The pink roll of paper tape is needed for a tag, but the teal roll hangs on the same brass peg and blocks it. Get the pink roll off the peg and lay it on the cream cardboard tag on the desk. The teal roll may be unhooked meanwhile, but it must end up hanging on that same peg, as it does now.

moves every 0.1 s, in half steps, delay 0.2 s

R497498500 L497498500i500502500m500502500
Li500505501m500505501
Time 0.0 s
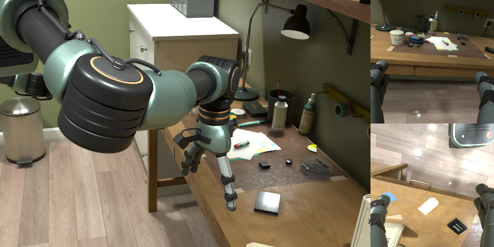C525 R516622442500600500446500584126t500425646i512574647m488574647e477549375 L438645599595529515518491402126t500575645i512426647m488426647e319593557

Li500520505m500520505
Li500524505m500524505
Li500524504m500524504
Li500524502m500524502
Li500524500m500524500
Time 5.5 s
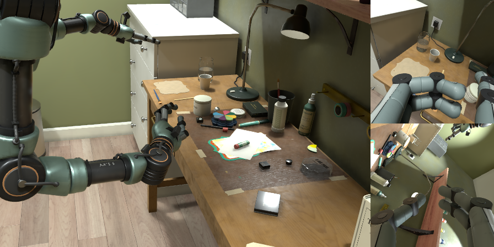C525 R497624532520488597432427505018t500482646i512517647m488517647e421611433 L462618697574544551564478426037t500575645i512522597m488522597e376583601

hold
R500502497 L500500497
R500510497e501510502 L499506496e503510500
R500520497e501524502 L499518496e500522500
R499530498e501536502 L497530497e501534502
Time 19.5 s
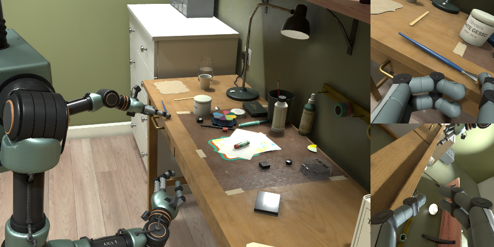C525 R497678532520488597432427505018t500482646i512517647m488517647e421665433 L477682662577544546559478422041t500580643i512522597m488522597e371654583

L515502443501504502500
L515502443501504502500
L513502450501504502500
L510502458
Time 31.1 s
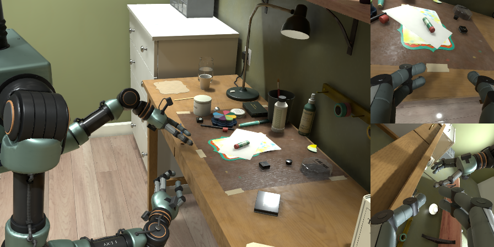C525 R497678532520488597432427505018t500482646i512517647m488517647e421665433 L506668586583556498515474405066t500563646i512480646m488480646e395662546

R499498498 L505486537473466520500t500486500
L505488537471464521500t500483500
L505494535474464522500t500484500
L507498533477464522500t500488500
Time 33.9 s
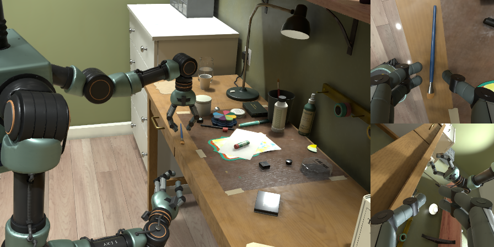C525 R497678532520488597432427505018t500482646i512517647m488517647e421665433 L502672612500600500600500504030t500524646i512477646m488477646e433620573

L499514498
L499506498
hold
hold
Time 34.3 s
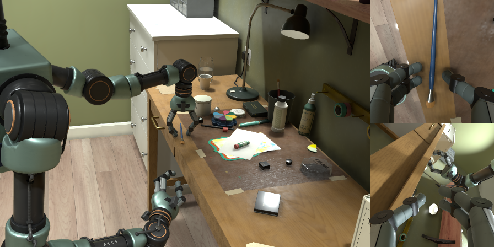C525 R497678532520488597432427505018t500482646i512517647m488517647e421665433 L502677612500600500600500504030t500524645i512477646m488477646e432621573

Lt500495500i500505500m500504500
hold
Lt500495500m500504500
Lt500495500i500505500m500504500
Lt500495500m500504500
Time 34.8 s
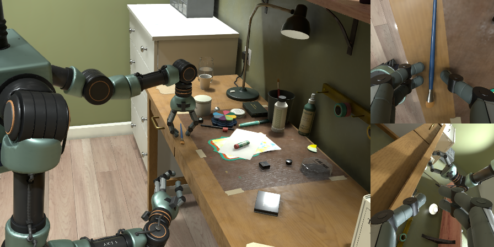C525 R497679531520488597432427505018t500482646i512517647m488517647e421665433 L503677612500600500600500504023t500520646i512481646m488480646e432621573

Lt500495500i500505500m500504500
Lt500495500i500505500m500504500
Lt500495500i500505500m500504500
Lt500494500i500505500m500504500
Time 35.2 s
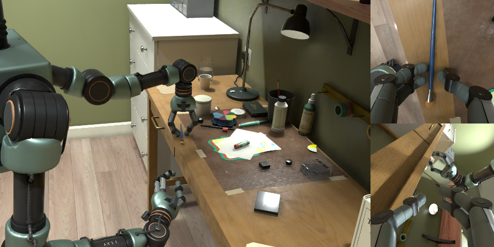C525 R497678531520488597432427505018t500482646i512517647m488517647e421665433 L503677612501600501600499504014t500516646i512486646m488484646e432621573

Lt500494500i500505500m500505500
Lt500494500i500505500m500505500
Lt500495500i500505500m500505500
Lt500499500i500501500m500505500
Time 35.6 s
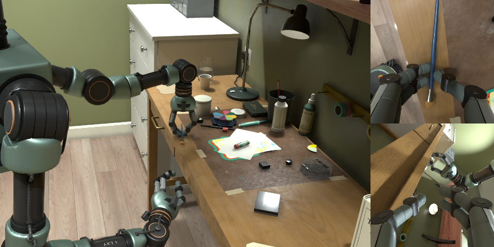C525 R497678531520488597432427505018t500482646i512517647m488517647e421665433 L503677612501600501600499504003t500510646i512491647m488489646e432621573

Lt500497499i500502499m500501500
Lt500494497i500504498m500502498
Lt500492497i500505498m500503498
Li500505498m500504498
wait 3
L496500498
L496494498
L496488498
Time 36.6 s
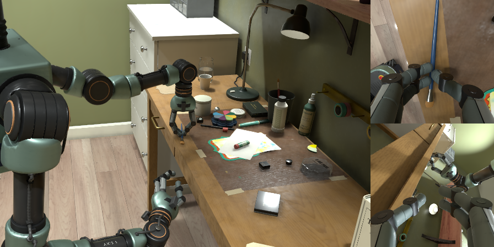C525 R497678531520488597432427505018t500482646i512517647m488517647e421665433 L503677612500600501600500504000t500507646i512493647m488492646e433621573

L496482498i500504498
L497478500t500496498i500504499m500503499
L497476500t500495498
L497482500t500495497i500505498m500504499
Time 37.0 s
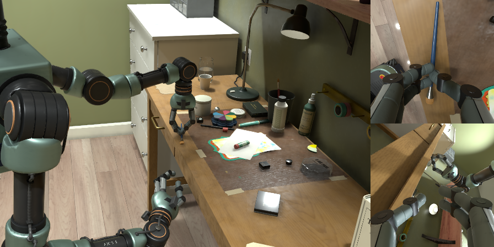C525 R497679532520488597432427505018t500482646i512517647m488517647e421665433 L502675612500600500600500504000t500504645i512495646m488494645e432621573

Lt500494497i500506498m500504499
L499496498t500494497
L499496498
Lt500496498i500503498m500502499
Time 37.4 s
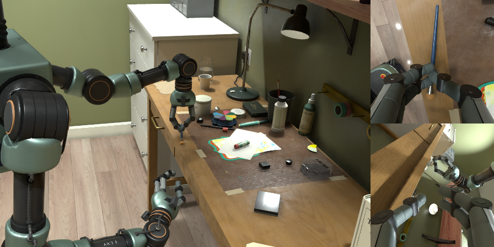C525 R497678532520488597432427505018t500482646i512517647m488517647e421665433 L502672612500600500600500504000t500503644i512496646m488495646e433621573

Lt500500501i500499500m500499501
Lt500516506i500486505m500486505
Lt500541508i500462507m500462507
Lt500561502i500448504m500440501
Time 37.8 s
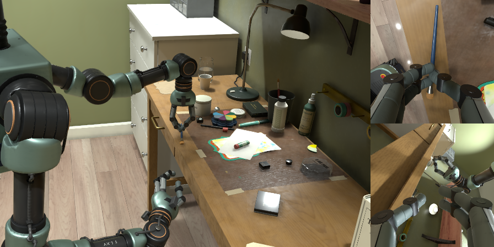C525 R497678532520488597432427505018t500482646i512517647m488517647e421665433 L502672612500600500600500504000t500504645i512495646m488494646e433621573

Lt500549498i500451498m500452498
Lt500532494
Lt500516494i500479494m500484495
Lt500509496
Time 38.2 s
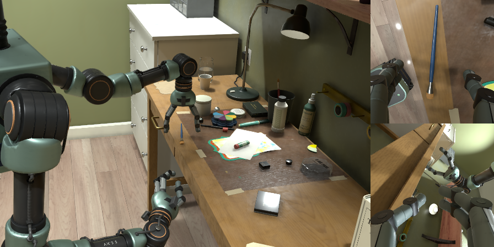C525 R497678532520488597432427505018t500482646i512517647m488517647e421665433 L502672612500600500600500504106t500563650i512441652m488438650e433621573

hold
Lt500493499i500505499m500506499
Lt500488500i500511500m500511500
Lt500487500i500511500m500511500
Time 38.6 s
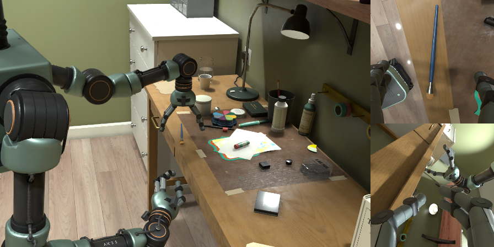C525 R497678532520488597432427505018t500482646i512517647m488517647e421665433 L502672612500600500600500504126t500574646i512427647m488428647e433621573

Lt500490499i500510499m500511499
Lt500493500i500510500m500511500
Lt500495500i500510500m500511500
Lt500495500i500511500m500512499
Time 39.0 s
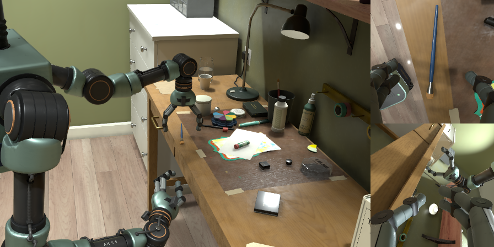C525 R497678532520488597432427505018t500482646i512517647m488517647e421665433 L502672612500600500600500504099t500559645i512442647m488443647e433621573

Lt500494500i500510499m500512496
Lt500493500i500511494m500512490
Lt500492500i500512488m500513485
Lt500491496i500512485m500511488
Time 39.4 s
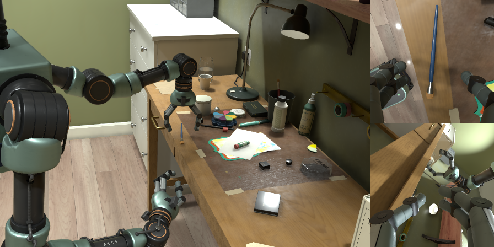C525 R497678532520488597432427505018t500482646i512517647m488517647e421665433 L502672612500600500600500504079t500552646i512455646m488458644e433621573

Lt500491493i500510489m500510493
Lt500491490i500510495m500510498
Lt500488488i500510499m500510500
Lt500490491m500505500
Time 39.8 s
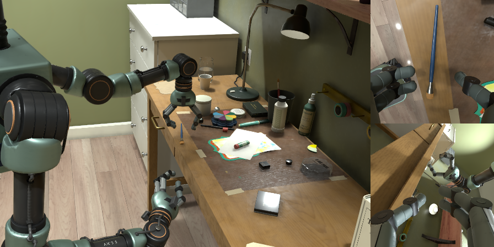C525 R497678532520488597432427505018t500482646i512517647m488517647e421665433 L502672612500600500600500504053t500541641i512470631m488472631e433621573

Lt500492494i500505500m500504500
Lt500494498i500504500
Lt500495500m500502500
Lt500494500
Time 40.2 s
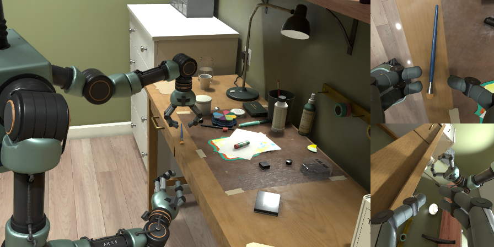C525 R497678532520488597432427505018t500482646i512517647m488517647e421665433 L502672612500600500600500504032t500529630i512479631m488480631e433621573

Lt500496499i500501499
Lt500496499i500502499m500502499
Lt500501500i500501500m500501500
Lt500499499i500502499m500502499
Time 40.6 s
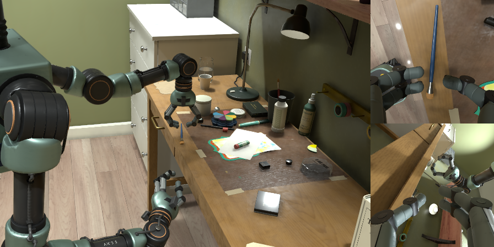C525 R497678532520488597432427505018t500482646i512517647m488517647e421665433 L502672612500600500600500504024t500523629i512481631m488481631e433621573

Lt500498500i500499500m500499500
Li500501500m500501500
Lt500498501i500499501m500499501
hold
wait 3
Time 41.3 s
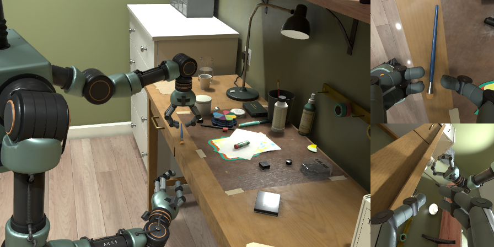C525 R497678532520488597432427505018t500482646i512517647m488517647e421665433 L502672612500600500600500504021t500520629i512482631m488482631e433621573

hold
hold
hold
L496498498
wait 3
L499506498
L499518498
L499532498500502500500
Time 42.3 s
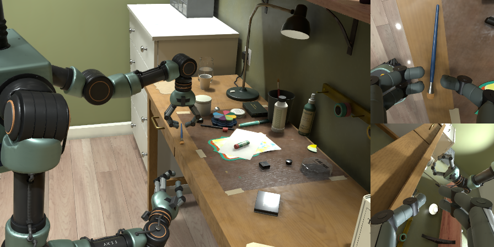C525 R497678532520488597432427505018t500482646i512517647m488517647e421665433 L502672612500600500600500504021t500520629i512482631m488482631e432621573

L499538498500504500500
L497530500
L497518500
L497512500
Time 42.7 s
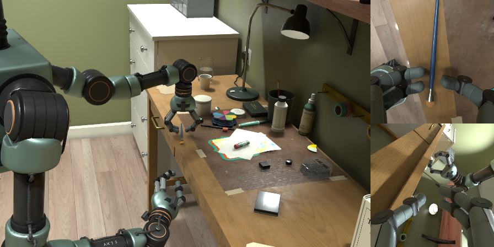C525 R497678532520488597432427505018t500482646i512517647m488517647e421665433 L502678611500600500600500503021t500520629i512482631m488482631e432621573

L499508498
L499504498
hold
hold
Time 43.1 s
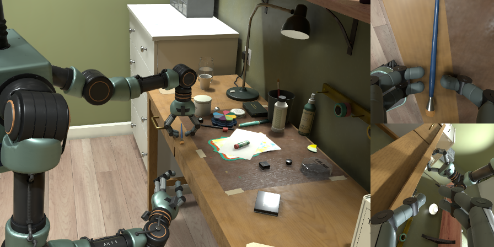C525 R497678532520488597432427505018t500482646i512517647m488517647e421665433 L502682612500600500600500502021t500520629i512482631m488482631e432621573

Lt500496500i500504500m500504500
Lt500495500i500505500m500505500
Li500505500m500505500
Lt500497500i500505500m500505500
Lt500497500i500505500m500505500
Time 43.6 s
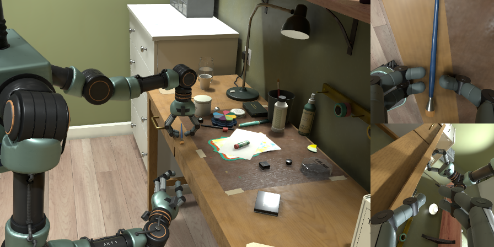C525 R497678532520488597432427505018t500482646i512517647m488517647e421665433 L502682612500600500600500502016t500517629i512484630m488484630e432621573

Lt500497500i500505500m500505500
Lt500497500i500505500m500505500
Lt500496500i500505500m500504500
Lt500501500i500505500m500504500
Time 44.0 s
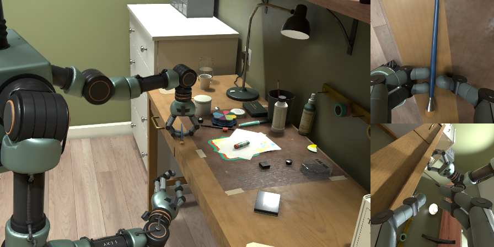C525 R497678532520488597432427505018t500482646i512517647m488517647e421665433 L503682612500600500600500502006t500513629i512490630m488490630e432621573

Lt500500499i500500499m500500499
Lt500498498i500501498m500501498
Li500500499m500500499
Lt500497499i500501500m500502500
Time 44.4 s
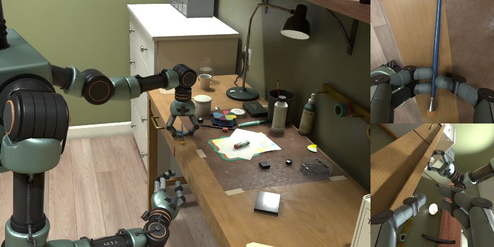C525 R497678531520488597432427505018t500482646i512517647m488517647e421665433 L502682612500600500600500502003t500513629i512493631m488493630e432621573

hold
Li500502500
hold
hold
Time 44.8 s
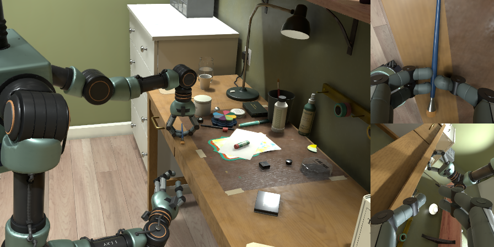C525 R497678532520488597432427505018t500482646i512517647m488517647e421665433 L502682612500600500600500502002t500511628i512493630m488492630e432621573

L497496500
L497490500
L499484498
L497482497t500497499i500502499m500502499
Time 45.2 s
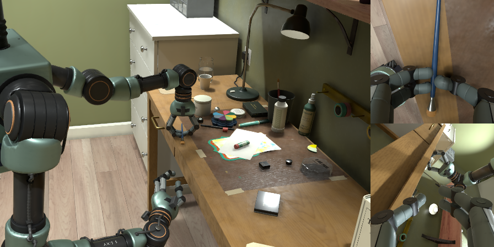C525 R497679532520488597432427505018t500482646i512517647m488517647e421665433 L502681612500600500600500502001t500511628i512493630m488493630e432621573

L497480497
L496482498
hold
hold
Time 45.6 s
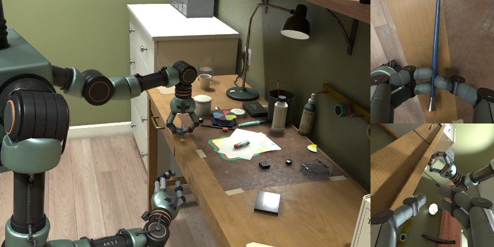C525 R497678532520488597432427505018t500482646i512517647m488517647e421665433 L502678612500600500600500502001t500511629i512493630m488493630e432621573

L499498498
hold
hold
R504494507499498496500 L503494487500504497500
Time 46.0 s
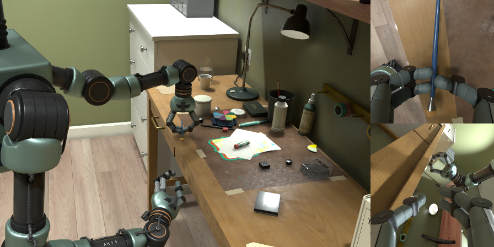C525 R497678532520488597432427505018t500482646i512517647m488517647e421665433 L502678611500600500600500502001t500511629i512493630m488493630e432621573

R510488518498494494500 L508488475499508496500
R519478536497488490500 L515482462498512491500
R527470548494484487500 L520478449498516488500
R530466558493480485500 L524476444498518488500
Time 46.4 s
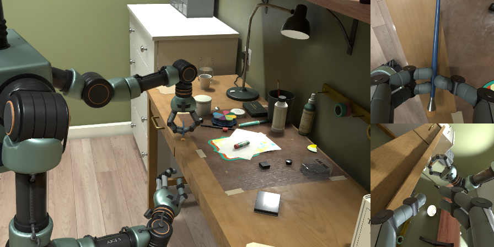C525 R498677534517488598430429504018t500482646i512517647m488517647e422666434 L504676608502600500600498499001t500511629i512493630m488493630e432623572

R530464558492480484500 L524474441498520488500
R530466558493480485500 L524474444498520488500
R526468554494482487500 L522476445498518488500
R522472549497488490500 L521476444498518488500
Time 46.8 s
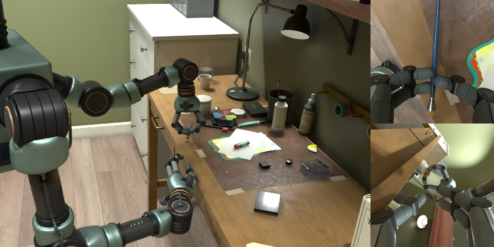C525 R504671546502492600422437497018t500482646i512517647m488517647e435666444 L509672597511599498598489486001t500511629i512493630m488493630e432627565

R515480540498494494500 L521476447498518488500
R508486532 L517480455498514491500
R506488523 L512486467498510494500
R504492515 L506490482
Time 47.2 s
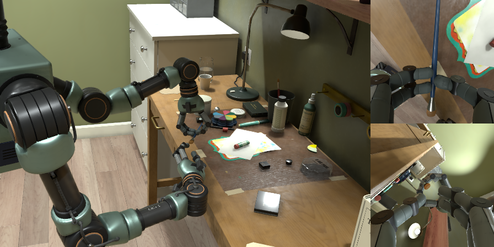C525 R509666556494494600419442492018t500482646i512517647m488517647e445664453 L514667586518598495595481473001t500511629i512493630m488493630e433630558

hold
hold
R497498500
hold
R499500508500500503500
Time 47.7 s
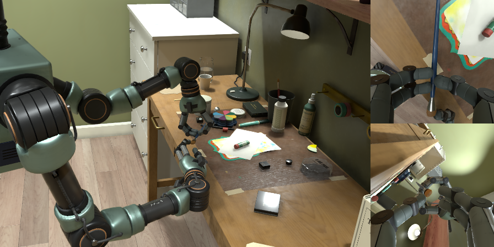C525 R509665558494494600419442492018t500482646i512517647m488517647e447663456 L516666583520598494593479471001t500511629i512493630m488493630e434630556

R501500517
R502500524502500506500
R500500528502500506500
R500502528502500506500
R501500523502500506500
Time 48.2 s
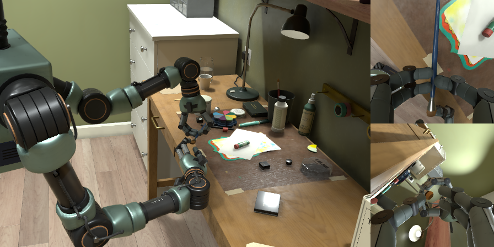C525 R510665561494494600420440491018t500482646i512517647m488517647e448663459 L516666583520598494593479471001t500511629i512493630m488493630e434630556

R500500513
hold
hold
hold
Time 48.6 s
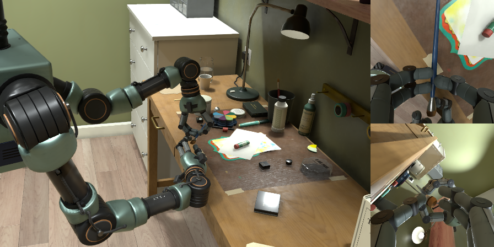C525 R510666566494492600423437490018t500482646i512517647m488517647e449661462 L516666583520598494593479471001t500511629i512493630m488493630e434630556

Rt500505500i500495500m500495500
hold
Rt500505500i500495500m500495500
Rt500505500i500495500m500495500 L499498498502500499500
Rt500505500i500495500m500495500
